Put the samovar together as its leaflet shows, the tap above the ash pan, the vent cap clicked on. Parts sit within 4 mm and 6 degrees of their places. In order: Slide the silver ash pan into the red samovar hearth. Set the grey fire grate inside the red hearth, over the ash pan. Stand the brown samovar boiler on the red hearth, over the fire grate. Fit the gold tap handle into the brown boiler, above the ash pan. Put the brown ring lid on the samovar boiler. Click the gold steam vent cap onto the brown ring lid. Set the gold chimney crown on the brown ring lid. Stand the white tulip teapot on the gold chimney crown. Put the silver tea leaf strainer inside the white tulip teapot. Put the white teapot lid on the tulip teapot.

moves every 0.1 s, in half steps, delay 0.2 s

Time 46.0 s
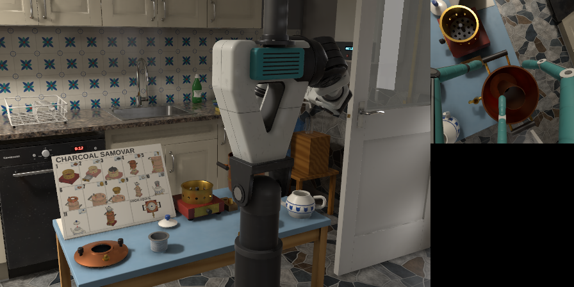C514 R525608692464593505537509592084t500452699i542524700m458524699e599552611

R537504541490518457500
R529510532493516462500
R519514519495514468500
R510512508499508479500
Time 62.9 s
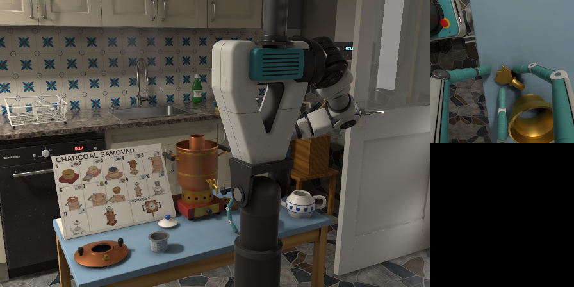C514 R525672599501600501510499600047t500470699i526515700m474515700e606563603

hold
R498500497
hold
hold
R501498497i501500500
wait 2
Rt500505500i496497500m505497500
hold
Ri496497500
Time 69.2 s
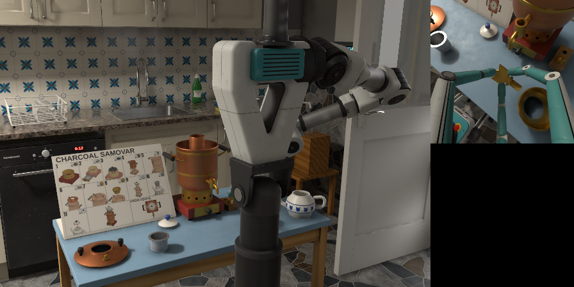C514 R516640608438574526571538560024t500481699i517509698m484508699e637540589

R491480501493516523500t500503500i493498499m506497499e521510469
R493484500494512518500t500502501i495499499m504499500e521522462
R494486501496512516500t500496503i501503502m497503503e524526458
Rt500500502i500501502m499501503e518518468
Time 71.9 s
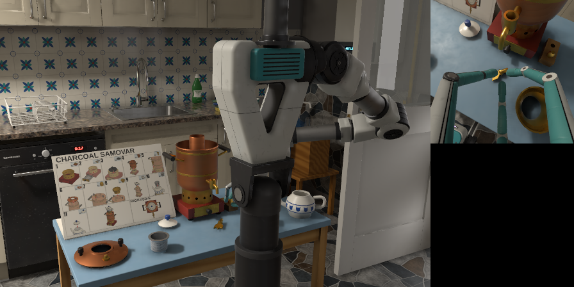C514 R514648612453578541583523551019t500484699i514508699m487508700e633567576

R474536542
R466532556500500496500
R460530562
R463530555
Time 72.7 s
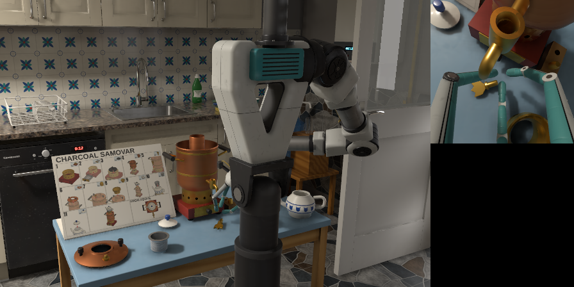C514 R505662627466585540585509552019t500484699i514508699m487508700e616581581

hold
R501498497
R501500497
R502510496
R502520496
R501526495
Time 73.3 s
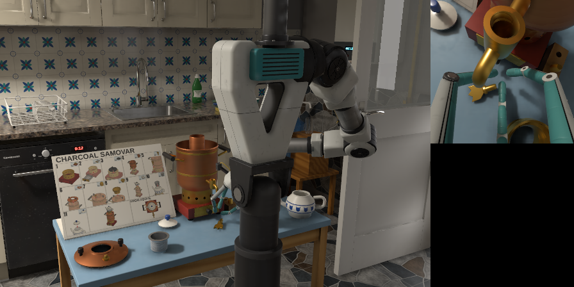C514 R504663628466585540585509552019t500484699i514508699m487508700e614582581

R500526493
R498518485
R495510477
R491502470
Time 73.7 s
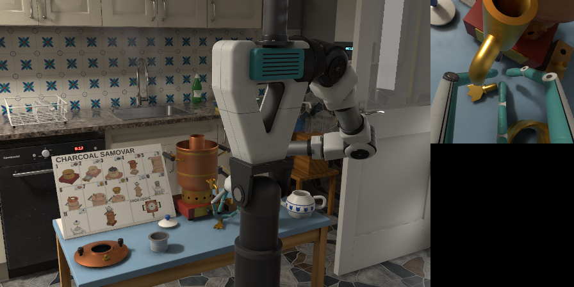C514 R505667628466585540585509552019t500484699i514508699m487508700e614583580

R491500466
R490498464
R490498464
R490498464
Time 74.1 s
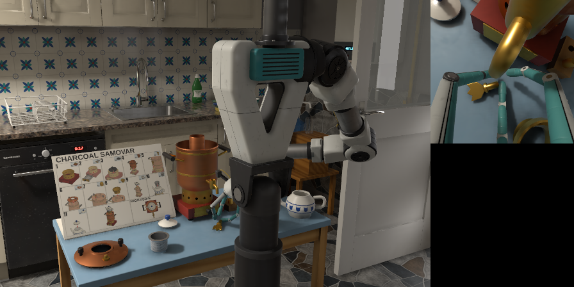C514 R504669624466585540585509552019t500484699i514508699m487508700e614585579

R491498466
R491498466
R491498466
R490496468
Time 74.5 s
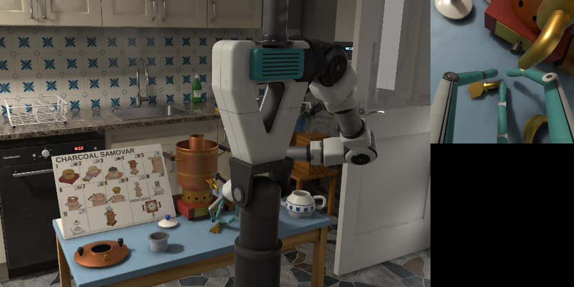C514 R502669618466585540585509552019t500484699i514508699m487508700e613587576

R493498474
R497498483
hold
hold
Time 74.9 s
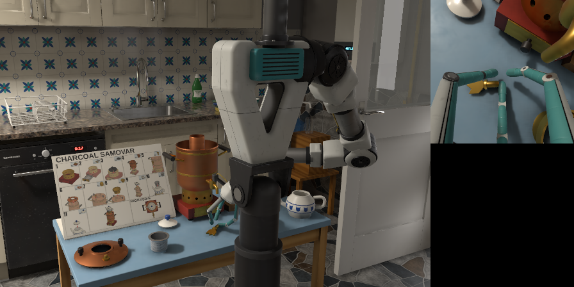C514 R501669614466585540585509552019t500484699i514508699m487508700e613588575

hold
R498482497t500497500i503502500m497502500
R499466494t500492500i507505500m492504500
R499462487t500487500i512507500m488507500
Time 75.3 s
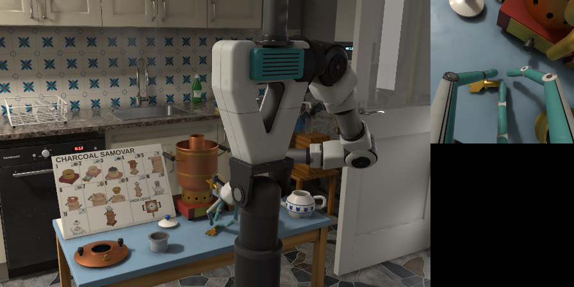C514 R501669613466585540585509552019t500484699i514508699m487508700e613589574

R501472478t500484500i514508500m486508500e510488508
R500482472t500488500i511506500m489506500e508482521
R493484469500498500500t500493500e496456563
R497484472499498498500e486428600
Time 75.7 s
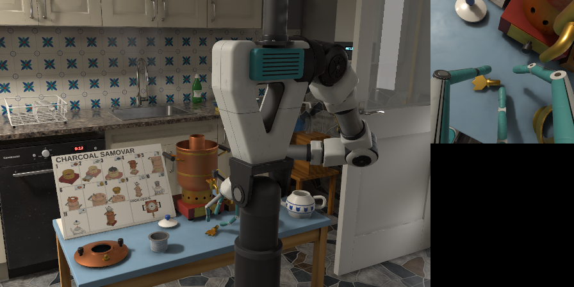C514 R501664610466585540585509552051t500468700i527516699m473516700e613588575

R500486477497494490500e476428599
R504490479490488480500
R500492481483480473500
R495492484480476470500
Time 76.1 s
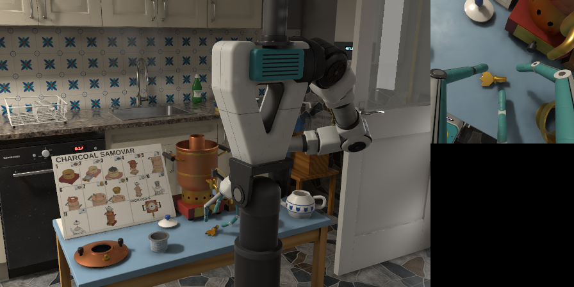C514 R500662606467586539584508554059t500464700i531518699m469518700e611579588

R490494487479474469500
R487496489479474469500
R484498493478474471500
R482500497476474472500
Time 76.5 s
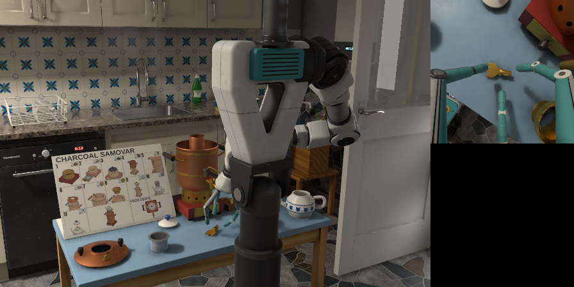C514 R500662603478594526576500564059t500464700i531518699m469518700e604576595

R482502501476474475500
R481504504476474475500
R486504504479476480500
R488504503483482484500
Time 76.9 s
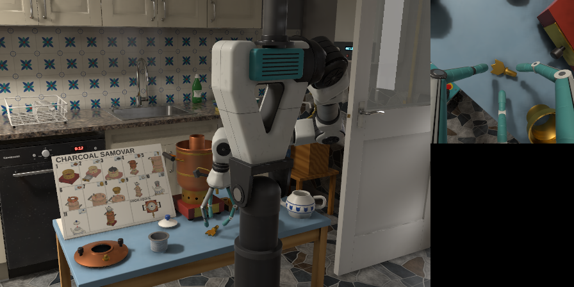C514 R499662602491599510565498576059t500464700i531518699m469518700e594576600

R493502500489488490500
R496500498
hold
hold
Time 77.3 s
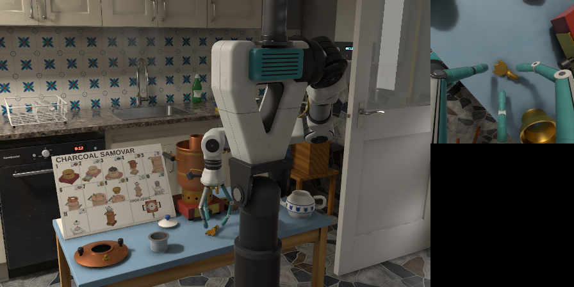C514 R497663602500600500557500582059t500464700i531518699m469518700e586576603

hold
hold
R502500499
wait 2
R499498498
hold
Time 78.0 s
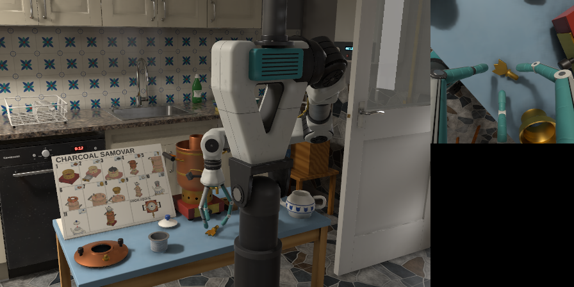C514 R498664602500600500557500582059t500464700i531518699m469518700e585576603

hold
R499518498500496500500
R499536498500494500500
R501548497
R500542496
R500528496
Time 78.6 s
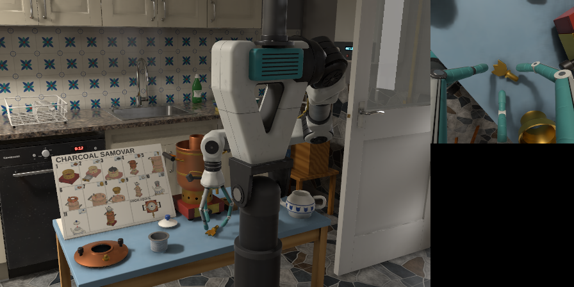C514 R498666602500600500555500583059t500464700i531518699m469518700e585577602

hold
hold
R499498498
hold
